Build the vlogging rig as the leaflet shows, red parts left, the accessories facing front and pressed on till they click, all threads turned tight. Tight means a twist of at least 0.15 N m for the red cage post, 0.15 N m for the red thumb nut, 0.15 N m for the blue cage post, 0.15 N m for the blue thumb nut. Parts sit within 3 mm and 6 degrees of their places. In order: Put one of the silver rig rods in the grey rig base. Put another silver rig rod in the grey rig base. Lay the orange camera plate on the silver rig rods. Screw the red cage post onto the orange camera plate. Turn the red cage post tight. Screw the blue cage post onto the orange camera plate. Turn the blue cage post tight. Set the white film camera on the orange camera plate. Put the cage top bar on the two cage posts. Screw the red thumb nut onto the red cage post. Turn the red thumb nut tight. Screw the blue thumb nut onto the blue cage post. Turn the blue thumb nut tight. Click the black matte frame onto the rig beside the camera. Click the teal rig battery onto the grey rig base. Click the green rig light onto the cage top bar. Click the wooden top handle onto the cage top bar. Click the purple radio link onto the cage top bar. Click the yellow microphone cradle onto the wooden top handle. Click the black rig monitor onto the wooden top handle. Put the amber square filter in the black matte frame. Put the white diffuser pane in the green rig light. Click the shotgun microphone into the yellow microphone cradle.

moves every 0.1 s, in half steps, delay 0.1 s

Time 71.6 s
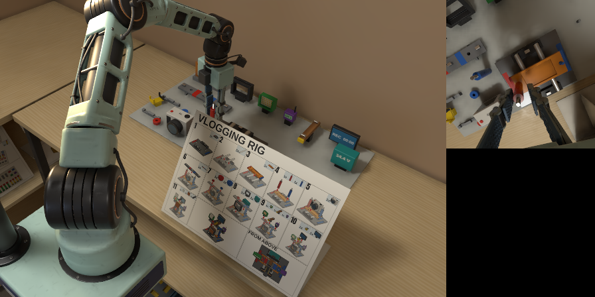C543 R504698497500600499567500426034e457589434

R497500502501456502500e593478464
R497502499499454503500e595492465
R497502499498450501500e601502462
R497502499500450500500e602516464
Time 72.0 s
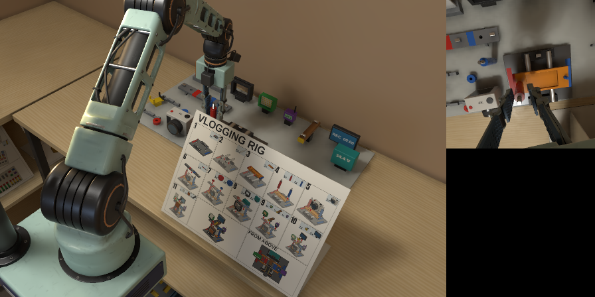C543 R504698497500600499588500453034e478584426

R496502500501450502500e607532461
R498498504501458502500e594540466
R500496504501478502500
hold
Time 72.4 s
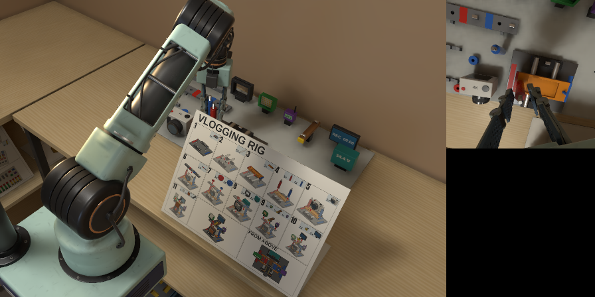C543 R504698497500600499599500486034e499589419

hold
hold
hold
hold
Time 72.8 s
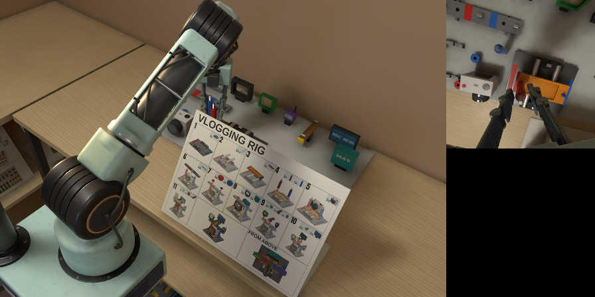C543 R504698497500600499599500489034e500590418

R497500499
hold
hold
R500500500500500500466
hold
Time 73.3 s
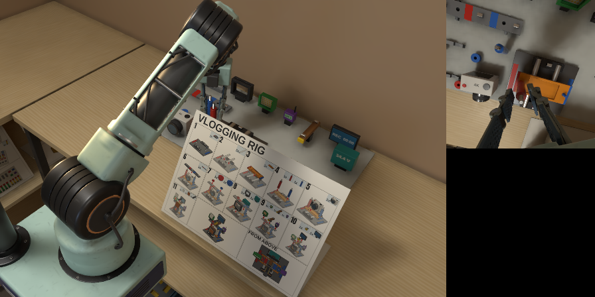C543 R503698497500600499599500489034e500590418

hold
hold
hold
hold
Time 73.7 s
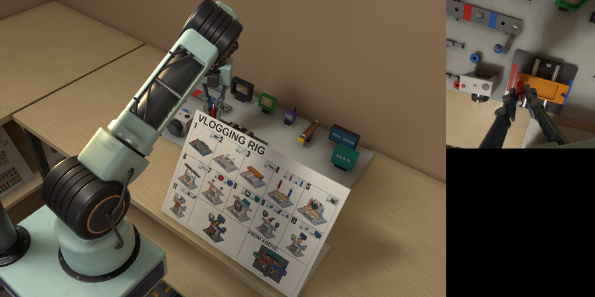C543 R504698497500600499599500488019e500590418

R496500500500502500500
R496498500500538500500
R494494501500586500500
R494494501502610499500
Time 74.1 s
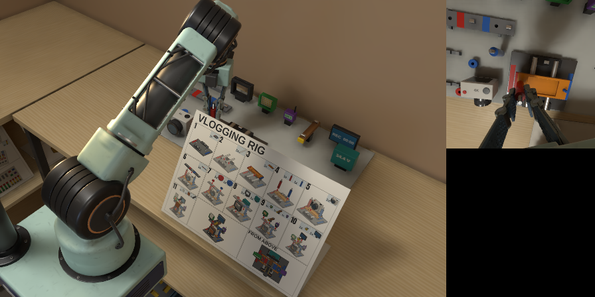C543 R504698497500600499595500468018e500589418

R494494501502616499500
R494494501500618500500
R495492503501618502500
R497492502501618502500
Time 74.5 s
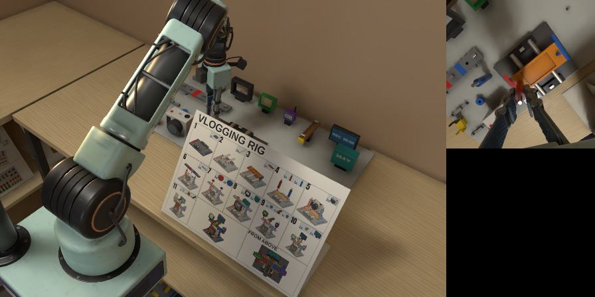C543 R503698497500600500537500407018e493586420

R497492502500618500500
R497492502500618500500
R498492501500616500500
R498492501500618500500
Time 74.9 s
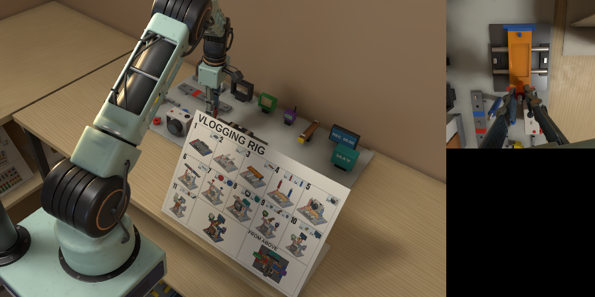C543 R503698498500600501452500413018e487584423

R500492500500618500500
R500492500500618500500
R500492500500618500500
R502492499500618500500
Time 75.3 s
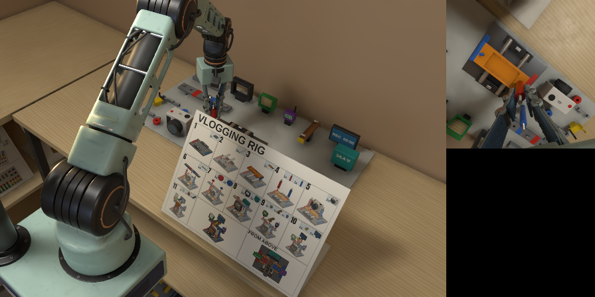C543 R503698499500600501402500481018e480584426

R501492497500620500500
R501492497500620500500
R500492496500618500500
R500492496500616500500
